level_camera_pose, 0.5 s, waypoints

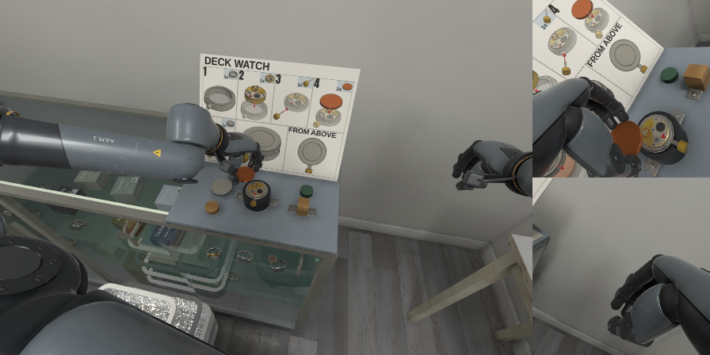R 399 409 340, 8 98 21, 29 -22 93, 8, tips 17 34 123, 25 59 124, 6 59 125, -14 59 121. L -52 490 430, 1 100 0, -67 0 -74, 45, tips 17 -14 124, 26 -75 125, 6 -76 125, -13 -42 57. Base. Head 22 50. Camera 590, 0 77 64, 100 0 0
R600602335508598521529478593008t500500500i500500500m500500500r500500500 L487623358501600500433500426045t500500500i500500500m500500500r500500500 B500500500 E500500

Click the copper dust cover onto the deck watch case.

R600602335507598521529478593009 L489623358501600500436500423030t501491499i500505499m500504499r500501500
